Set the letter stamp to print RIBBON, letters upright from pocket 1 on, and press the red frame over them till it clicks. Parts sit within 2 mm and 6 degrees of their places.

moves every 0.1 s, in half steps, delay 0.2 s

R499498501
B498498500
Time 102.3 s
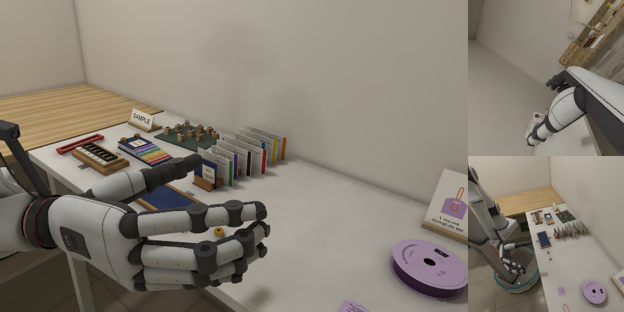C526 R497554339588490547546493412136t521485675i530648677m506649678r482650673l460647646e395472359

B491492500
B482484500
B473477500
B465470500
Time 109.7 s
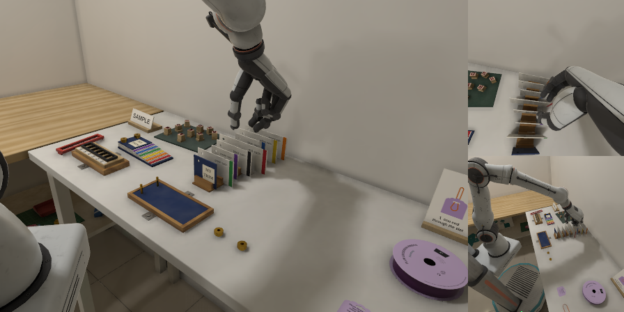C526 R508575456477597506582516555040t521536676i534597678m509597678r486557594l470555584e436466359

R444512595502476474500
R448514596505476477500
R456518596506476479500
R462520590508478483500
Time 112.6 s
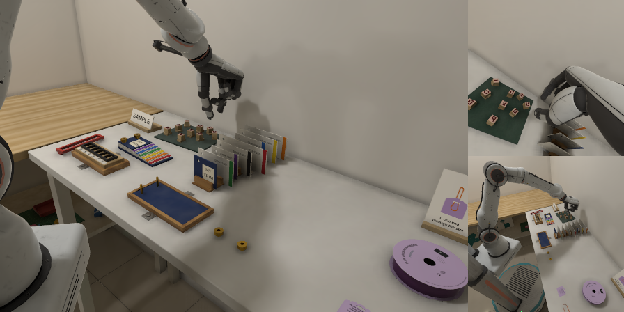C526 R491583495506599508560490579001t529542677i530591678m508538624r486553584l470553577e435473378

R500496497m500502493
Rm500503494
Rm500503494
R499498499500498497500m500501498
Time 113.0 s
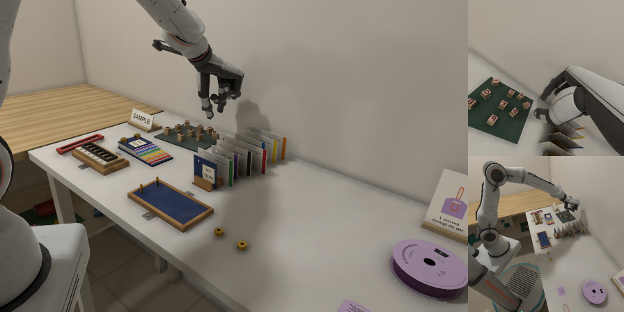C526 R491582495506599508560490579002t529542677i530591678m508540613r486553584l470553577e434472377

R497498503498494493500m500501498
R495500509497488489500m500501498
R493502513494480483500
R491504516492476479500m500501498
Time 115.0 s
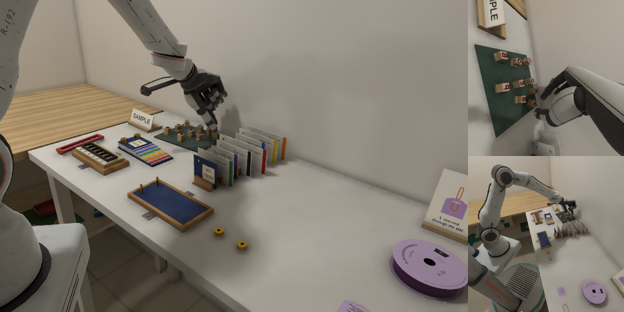C526 R489595503550586503501496600007t529542677i530591678m508549599r486553584l470553577e434479388

hold
Rm500502498
R499500499
R500514503500498500500m500502498
R502528504
R501528501500498500500m500502498
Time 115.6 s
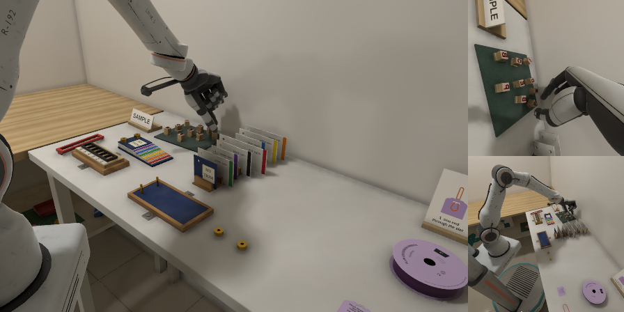C526 R489596503550587503501496600008t529542677i530591678m508552595r486553584l470553577e434479389

R500518500
R499508499m500502498
hold
Rm500502499
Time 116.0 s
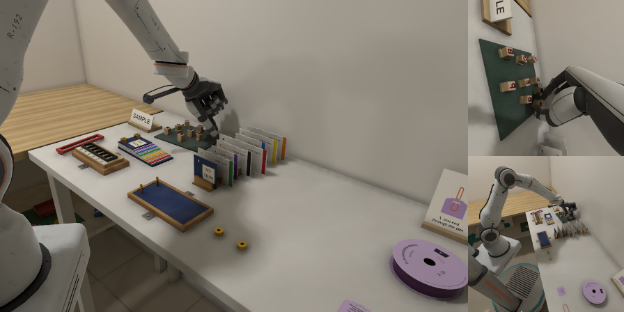C526 R490601504550587503500497600009t529542677i530591678m508554593r486553584l470553577e435481391

Rm500502499
Rt500507500i500496500
Ri501496500m500501499
hold
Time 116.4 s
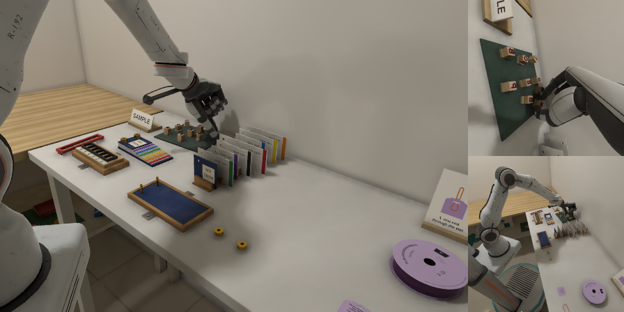C526 R489601504550587503500497600009t529543677i530590678m508557591r486553584l470553577e435482391

Ri500496500
hold
Ri500496500
Ri500496500
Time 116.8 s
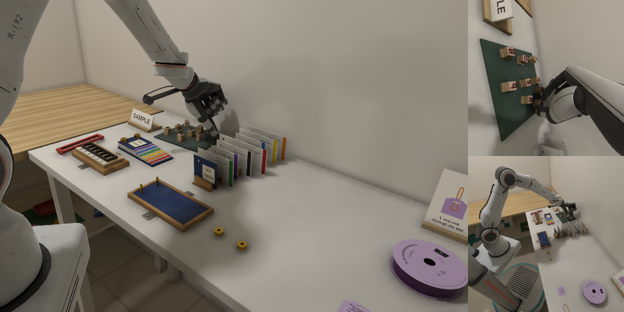C526 R489601504550587503500497600001t529549677i530585678m508557591r486553584l470553577e435482391

hold
Rt500502499i500496500
Rt502503499
Ri499496500
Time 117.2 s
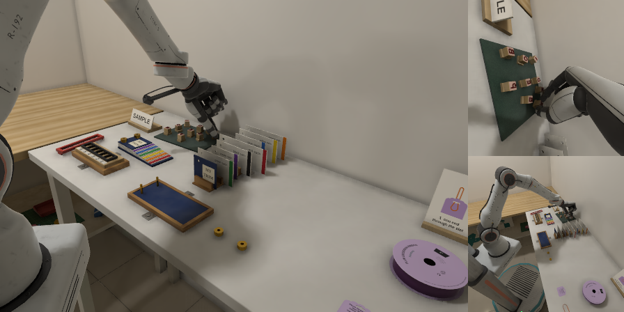C526 R489601504550587503500497600001t529548678i531583679m508557591r486553584l470553577e435482391

Rt502505499
Rt502505498
R500494497
R500474497
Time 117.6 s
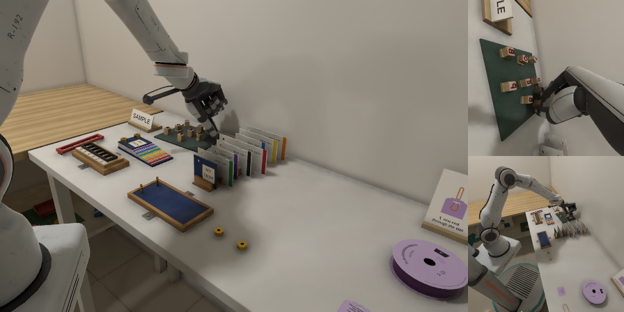C526 R489601504550587503500497600000t531548677i530582680m508557591r486553584l470553577e435482391

R499454499501502501500
R493452493504512507500
R487464488509522514500
R484476485512528517500
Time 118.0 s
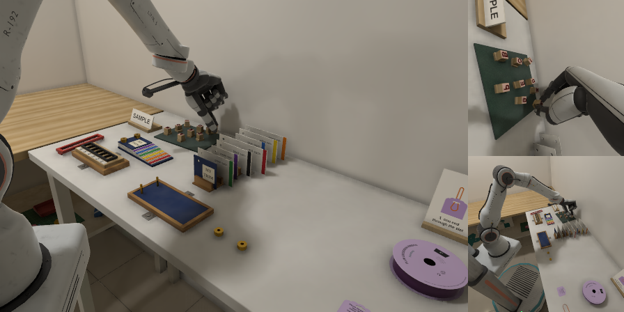C526 R489594504548588503503495600000t532549676i530583680m508557591r486553584l470553577e434479388

R484482485513528518500
R482484484515528519500
R482482484516528518500
R482484481516526518500
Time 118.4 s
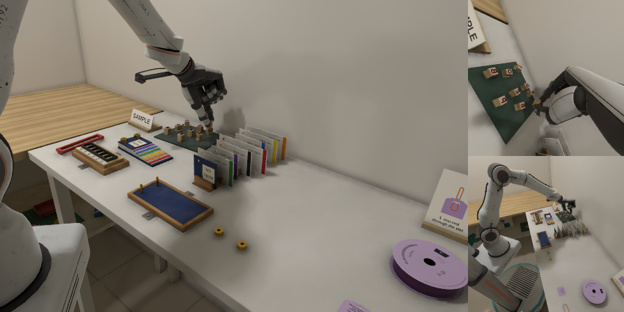C526 R485590501538593503522488597000t532549676i530583680m508557591r486553584l470553577e432476385

R482484481516526518500
R482486484516528518500
R482486484516528518500
R482486481516526515500
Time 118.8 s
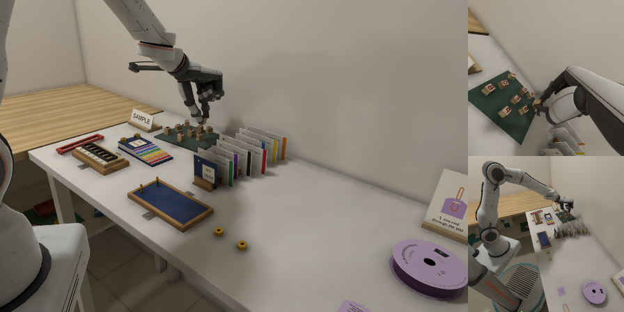C526 R481587498525596509544481588000t532549676i530583680m508557591r486553584l470553577e430473380

R482484481518528516500
R481486482516530518500
R481488482515530517500
R480492481513530515500
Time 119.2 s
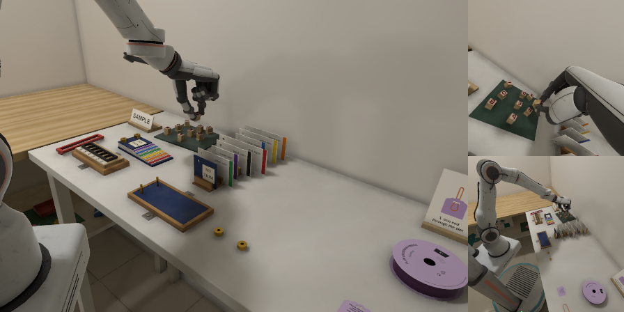C526 R476584495514597518566477571000t532549676i530583680m508557591r486553584l470553577e427469374

R480496481513530515500
R478498482513530515500
R477500481512530514500
R477500481510530515500
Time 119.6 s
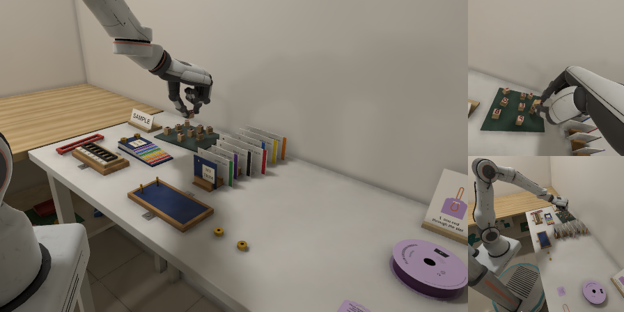C526 R471583491508596526583479552000t532549676i530583680m508557591r486553584l470553577e424468372

R477500481509532517500
R477500481508532515500
R475500482508532515500
R475500482508532515500
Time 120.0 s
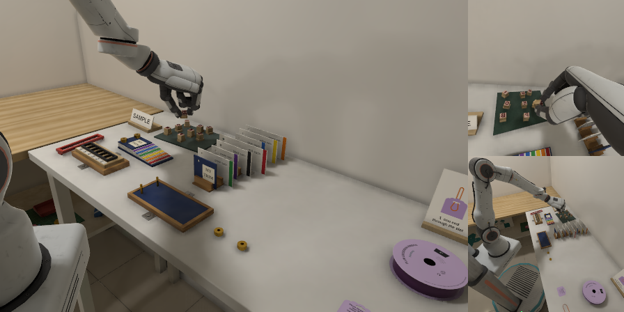C526 R466583488504594533595486529000t532549676i530583680m508557591r486553584l470553577e421467370

R477498484505530515500
R475498482503530517500
R475498482505532518500
R477500484505532518500
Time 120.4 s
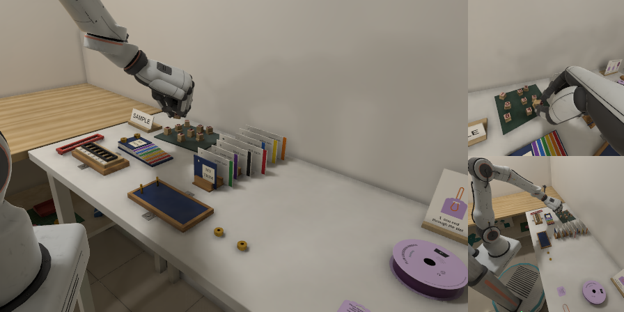C526 R461583485502593537600495508000t532549676i530583680m508557591r486553584l470553577e420467370

R477500484502530518500
R477500484501532520500
R477498484502532518500
R477498484502532518500
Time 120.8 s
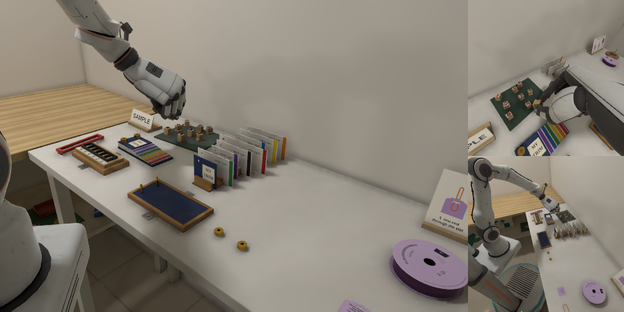C526 R455583481498591541598510480000t532549676i530583680m508557591r486553584l470553577e418467370

R475500482502530518500
R477500484501530520500
R477498484501532520500
R477498484501532520500
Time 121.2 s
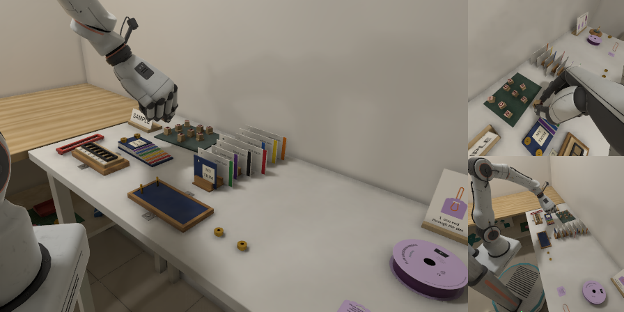C526 R450583478497590543589522461000t532549676i530583680m508557591r486553584l470553577e417467371

R477498484499530518500
R478500482498530520500
R477500484499530521500
R478498482499530521500
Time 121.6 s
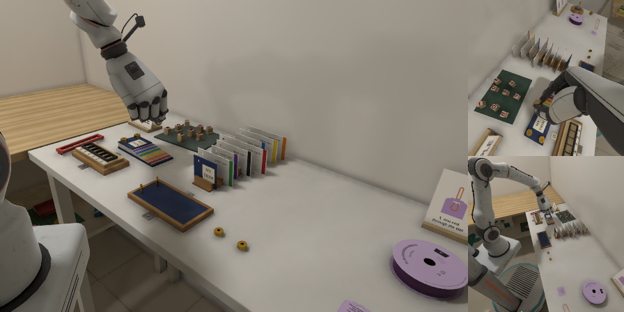C526 R445583475495589544573533441000t532549676i530583680m508557591r486553584l470553577e417467371

R478498482499530521500
R478498485498530523500
R477500484496530521500
R478500482496528521500
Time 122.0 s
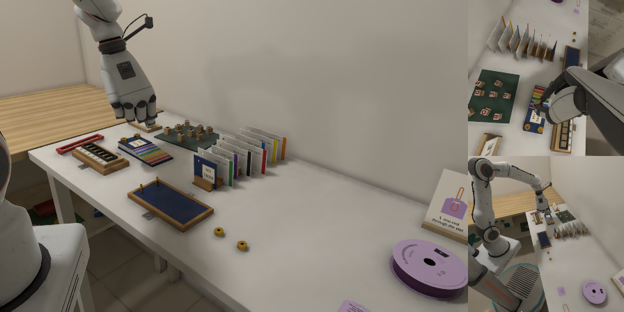C526 R439583471492589546548544424000t532549676i530583680m508557591r486553584l470553577e418468372

R478500482496530521500
R480498484495530520500
R478500482495530520500
R478500482492530520500
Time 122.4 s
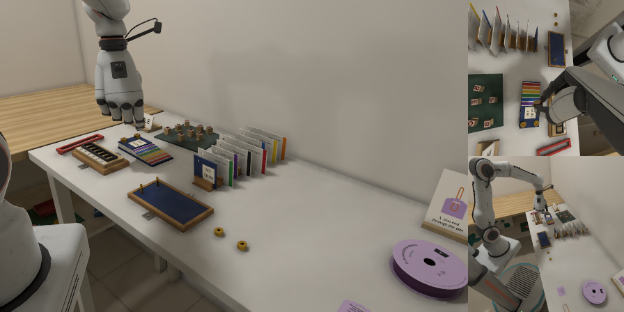C526 R434583467489588545523547415000t532549676i530583680m508557591r486553584l470553577e420468372

R480500481492530520500
R480502484491528519500
R480500484489528517500
R480500484488530519500
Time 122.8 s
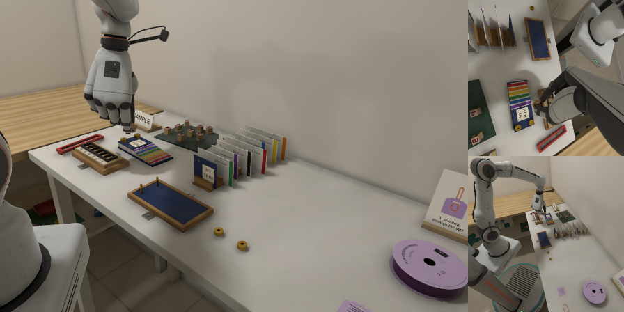C526 R429583464487589543496543410000t532549676i530583680m508557591r486553584l470553577e421468373

R481502482486530517500
R481502482485530516500
R480500484485528516500
R480500484483528515500
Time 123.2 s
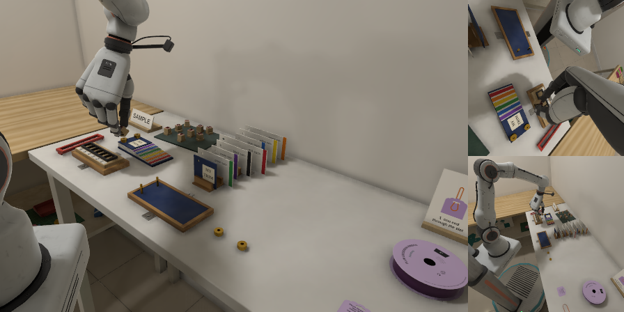C526 R424584460485592537470531410000t532549676i530583680m508557591r486553584l470553577e423470376

R481502485481528515500
R483500486481526515500
R484502485482524513500
R487508488486520509500
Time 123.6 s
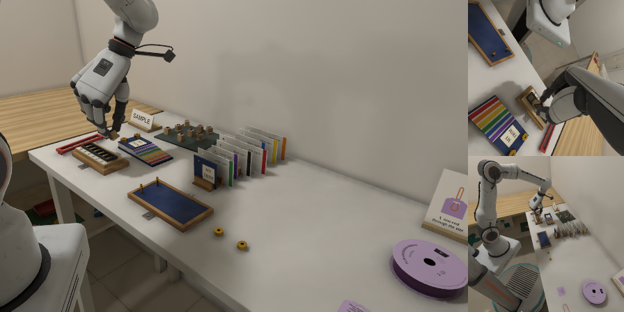C526 R420584457482594527449514415000t532549676i530583680m508557591r486553584l470553577e425472379

R491514492492514506500
R496510496
R500502497499502501500
hold
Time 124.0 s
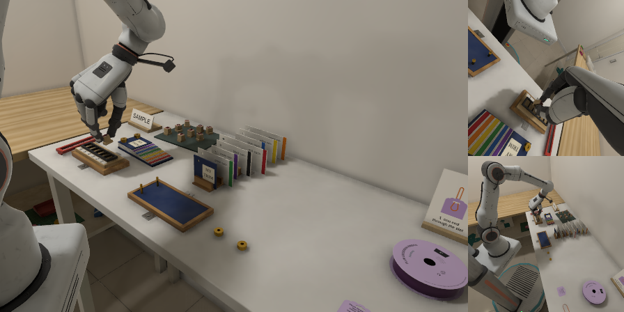C526 R418587455480595522440506420000t532549676i530583680m508557591r486553584l470553577e426473381

hold
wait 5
R511500497501492499500
R521502495503486497500
R525502494501486496500
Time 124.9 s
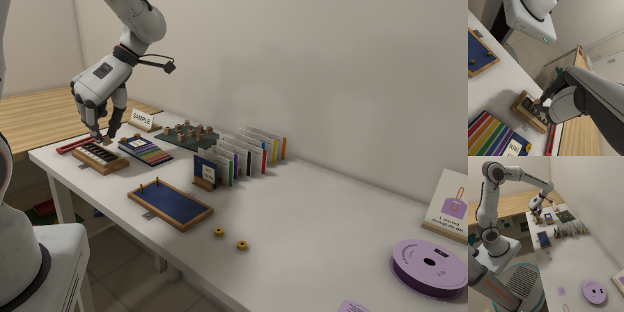C526 R418587455480595522440505420000t532549676i530583680m508557591r486553584l470553577e427473382

R521504495500488497500
R511506497501492499500
R504506496
R498504496
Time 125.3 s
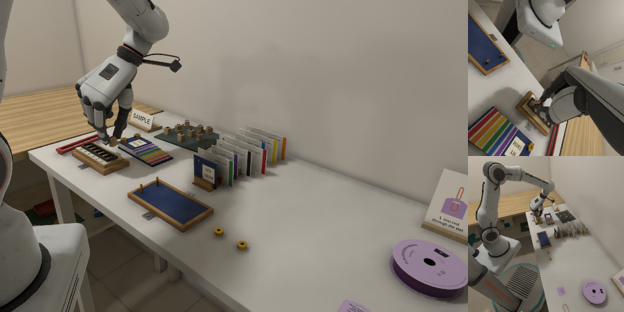C526 R423588454479596521448508415000t532549676i530583680m508557591r486553584l470553577e427474383

hold
R496502499
R494500497
R493500496499500501500
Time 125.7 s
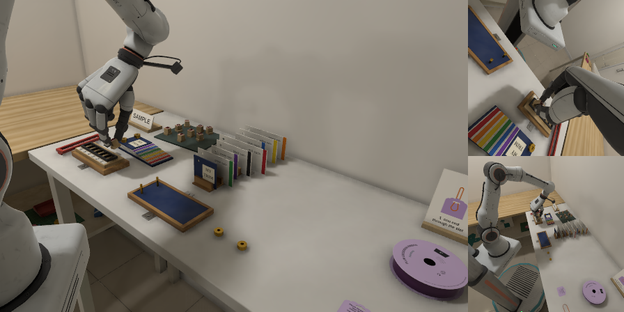C526 R423589454479596521449508414000t532549676i530583680m508557591r486553584l470553577e427474383

R496498496499500507500
R503502497499500516500
R511504500498500526500
R516504501498500528500
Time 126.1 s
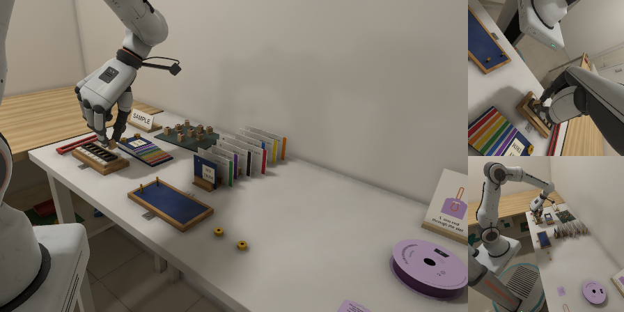C526 R421589454476595521449506414000t532549676i530583680m508557591r486553584l470553577e428475384

R517506499497500527500
R514506500498500523500
R511506500499500516500
R504502498500500508500
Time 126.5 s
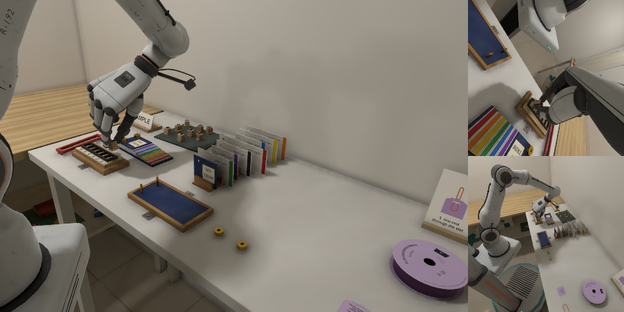C526 R423590454459589519449495414000t532549676i530583680m508557591r486553584l470553577e434479389

R501500499500500503500
hold
hold
Rt501493500i500504500
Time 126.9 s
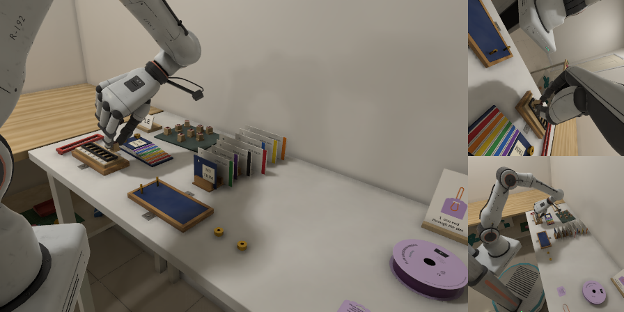C526 R424590454452586518450490414000t532549676i530583680m508557591r486553584l470553577e437482391

Rt503493499
Rt503493499i499504500
Rt500496500i500504500
Rt497499501i500504500
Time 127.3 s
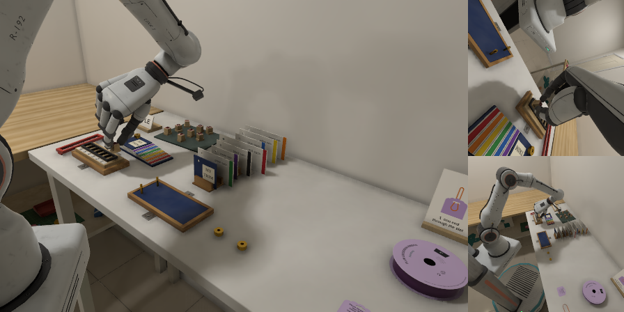C526 R424590454452586518450490414006t533544676i530585679m508557591r486553584l470553577e437482391

Rt496501501
Rt497501501i500504500
Ri500504500
Rt499500500
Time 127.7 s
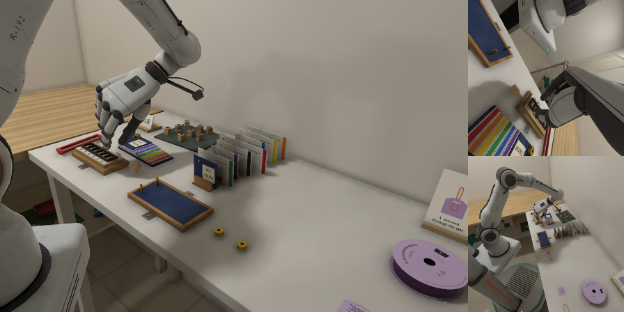C526 R424590454452586518449490414011t531542677i530590680m508557591r486553584l470553577e437482391

hold
Ri500500499
hold
Ri500499499
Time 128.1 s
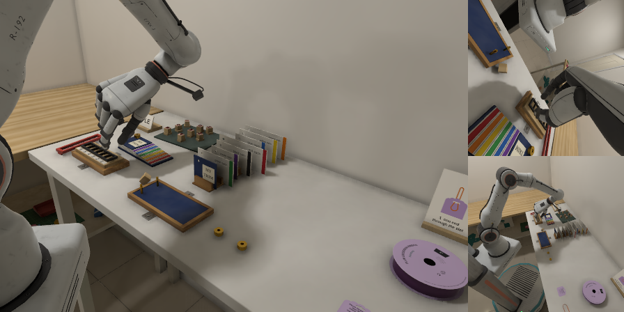C526 R424590454452586518449490414012t530542677i530594680m508557591r486553584l470553577e437482391

Ri500498499
hold
Ri500499500
R503498494498498496500
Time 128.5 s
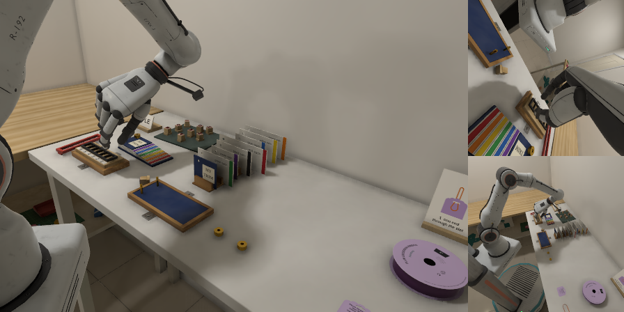C526 R424590454452586518449490414012t530542677i530592678m508557591r486553584l470553577e437482391

R505500491495492490500
R509500487491486483500
R514502483488482478500
R516504480488478475500
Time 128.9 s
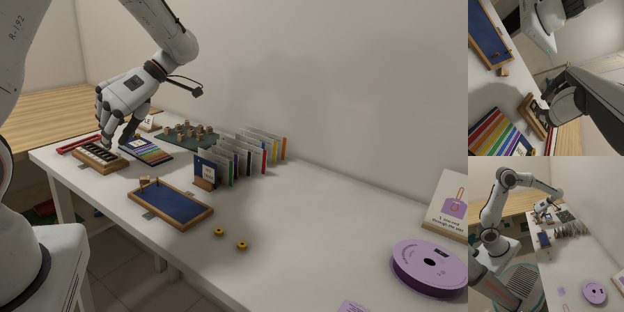C526 R426591453456589514452490413011t530542677i530591678m508557591r486553584l470553577e436482391

R516504480489478473500
R516504480491478472500
R515504478492478471500
R513504477491478469500
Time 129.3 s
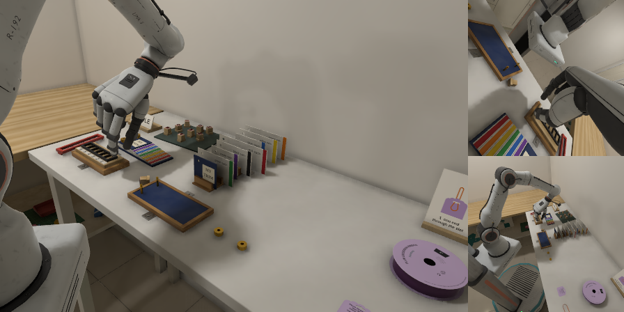C526 R430592448472596501465491407011t530542677i530591678m508557591r486553584l470553577e432482393

R513504477493478469500
R513506477495478470500
R515506475495478470500
R513506474498476470500
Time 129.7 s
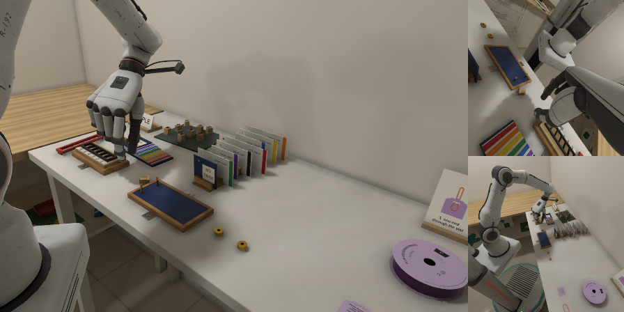C526 R435594443497600493481493402011t530542677i530591678m508557591r486553584l470553577e425481392

R513504474498476470500
R513504471500478470500
R513506471500478470500
R513506471503478470500
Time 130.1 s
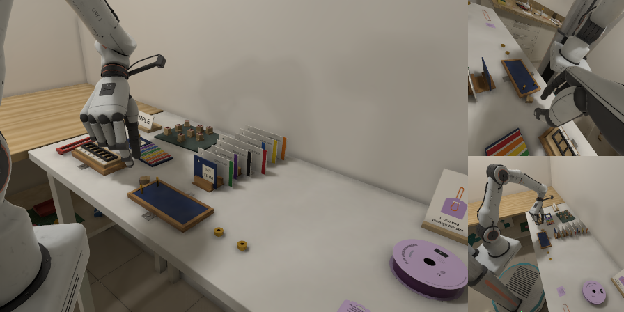C526 R439595438518598493495494400011t530542677i530591678m508557591r486553584l470553577e420479390

R513508474503478473500
R511510477502482477500
R508516483502486483500
R505514489501492490500
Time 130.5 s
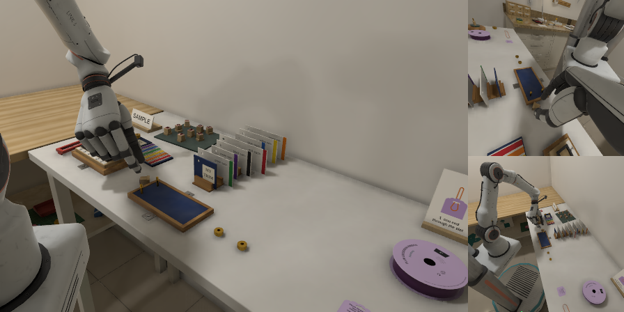C526 R443597433538592500510496401011t530542677i530591678m508557591r486553584l470553577e415476386

hold
R500498497500500500500
hold
Ri500498500
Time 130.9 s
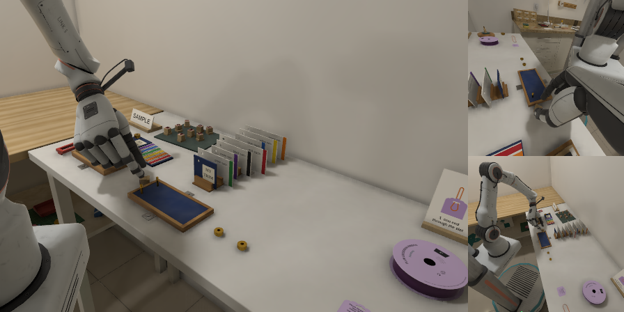C526 R444599431544590503515496401011t530542677i530591678m508557591r486553584l470553577e412475386

R501500499i500497500
Ri500497500
hold
hold
hold
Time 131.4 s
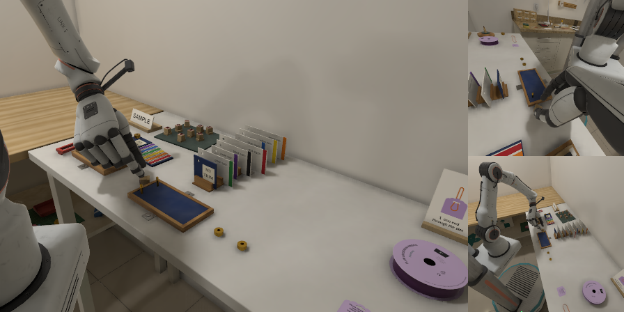C526 R444599431544590503515496401010t530542677i530588678m508557591r486553584l470553577e412475386

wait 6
R501500499
hold
hold
R501500499
R500512500500498500500
R497522503500496500500
R497522503500496500500
R501516501
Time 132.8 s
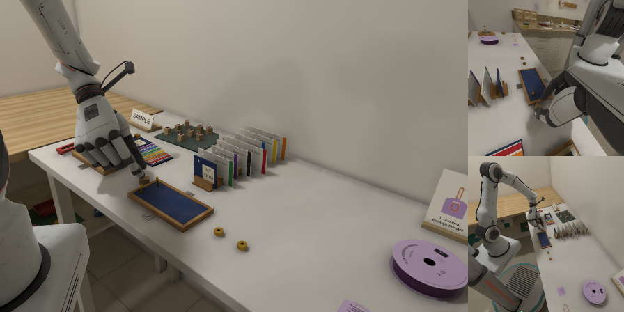C526 R444602432544590503516496401010t530542677i530588678m508557591r486553584l470553577e412477388

R504512498
R504510498
R501506499
hold
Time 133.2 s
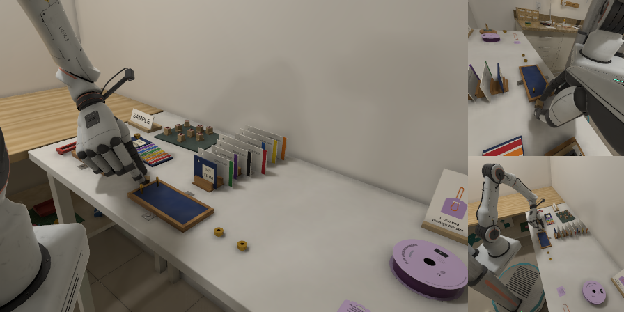C526 R444605432544590504517496402010t530542677i530588678m508557591r486553584l470553577e412478390

hold
hold
Rt499506501i501496500
hold
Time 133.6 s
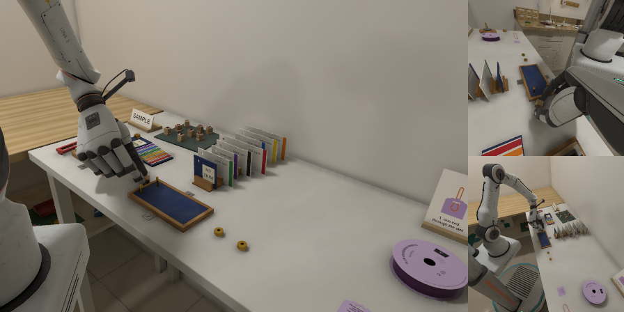C526 R444606432544590504517496402010t530542677i530588678m508557591r486553584l470553577e412478390

Rt500506500
Ri500496500
hold
Rt500502500i500496500
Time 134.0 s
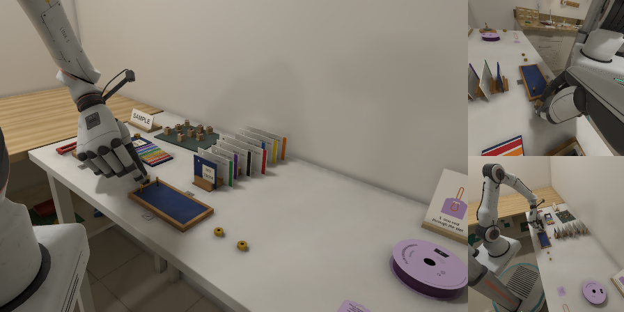C526 R444606432544590504517496402001t529548677i531584678m508557591r486553584l470553577e412478390

Rt500503500i499496500
Rt501504499
Rt502505499
Rt502506498i499495499
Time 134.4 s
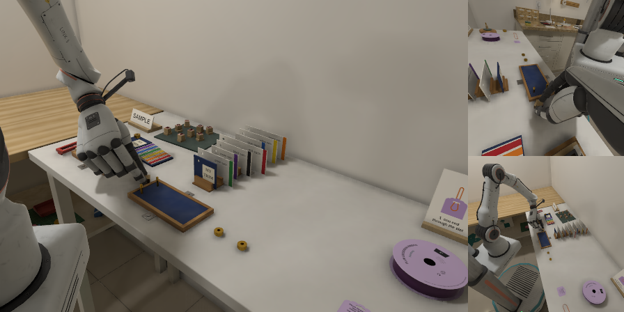C526 R444606432544590504517496402001t529548678i530582679m508557591r486553584l470553577e412478390

Rt502506498
hold
R501496499
R500478497500498503500
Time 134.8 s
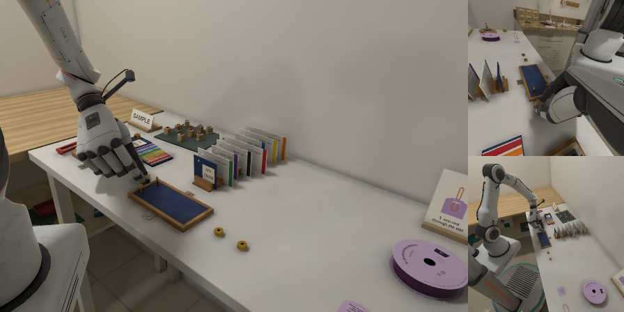C526 R444606432544590504517496402000t531549677i529583680m508557591r486553584l470553577e412478390

R500460497499498507500
R499466499496498519500
R497484500494498530500
R497494500493498534500
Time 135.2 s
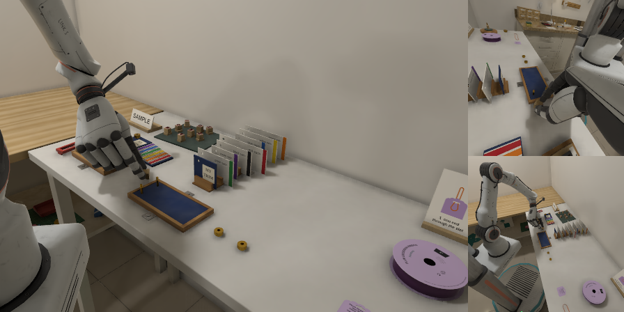C526 R444600432537593503519496402000t531549677i529583680m508557591r486553584l470553577e413475385

R497494500493496537500
R497496500493496537500
R497496500491496536500
R497496500491496536500
